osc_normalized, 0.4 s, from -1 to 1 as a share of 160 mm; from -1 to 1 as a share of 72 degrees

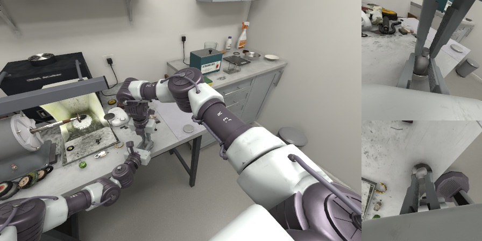R 634 -141 52, 7 -5 -100, -64 -76 0, 16. L 640 -148 32, 69 -69 -19, -71 -71 0, 29. Camera 128 -43 623, 64 -38 -67, -51 -86 0

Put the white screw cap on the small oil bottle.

[0.005, 0.004, -0.005, 0.001, 0.004, -0.583, 1.00, 0.000, 0.000, 0.000, 0.000, 0.000, 0.000, 0.66]
